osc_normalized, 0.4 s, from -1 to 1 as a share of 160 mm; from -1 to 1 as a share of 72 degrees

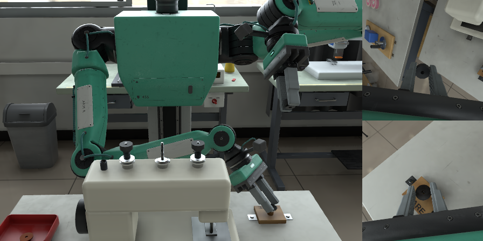R 493 262 44, 42 57 -71, 81 -59 0, 28. L 587 242 354, 67 -1 -74, -74 -13 -66, 23. Base. Camera 1195 15 576, -92 2 -39, 3 100 0

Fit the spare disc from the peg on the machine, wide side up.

[0.002, -0.112, 0.334, -0.002, 0.003, -0.030, 0.68, 0.000, 0.000, 0.000, 0.000, 0.000, 0.000, 0.78, 0.000, 0.000, 0.000]
